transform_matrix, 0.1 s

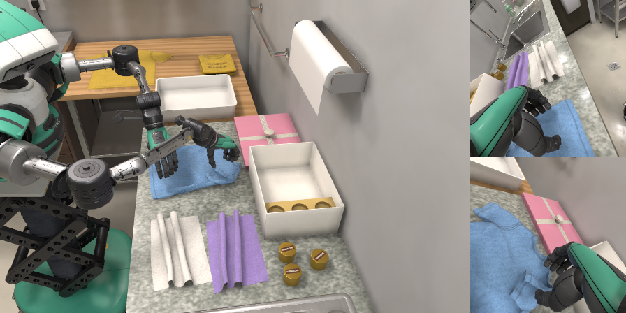R 638 -89 76, 1 1 -100, 78 63 1, 43, tips 15 18 124, 21 76 125, 4 76 125, -12 77 122, -27 78 109. L 436 -108 83, -3 8 -100, -27 96 8, 50, tips 15 -14 124, 21 -79 125, 4 -79 125, -12 -80 121, -28 -82 109. Base. Camera 546 -1044 890, 11 76 -64, 99 -14 0
right matrix: -0.630 0.777 0.009 0.638 0.777 0.630 0.011 -0.089 0.003 0.014 -1.000 0.076; gripper: 0.043; thumb: 0.015 0.018 0.124; index: 0.021 0.076 0.125; middle: 0.004 0.076 0.125; ring: -0.012 0.077 0.122; little: -0.027 0.078 0.109
left matrix: -0.962 -0.273 -0.026 0.436 -0.275 0.959 0.076 -0.108 0.004 0.080 -0.997 0.083; gripper: 0.050; thumb: 0.015 -0.014 0.124; index: 0.021 -0.079 0.125; middle: 0.004 -0.079 0.125; ring: -0.012 -0.080 0.121; little: -0.028 -0.082 0.109
base: 0.000 0.000 0.000

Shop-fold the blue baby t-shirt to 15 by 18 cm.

right matrix: -0.660 0.752 0.008 0.640 0.752 0.660 0.007 -0.085 0.000 0.011 -1.000 0.066; little: -0.027 0.079 0.109
left matrix: -0.977 -0.209 -0.027 0.428 -0.211 0.973 0.097 -0.130 0.006 0.101 -0.995 0.068; thumb: 0.015 -0.015 0.124; index: 0.021 -0.080 0.125; ring: -0.012 -0.079 0.121
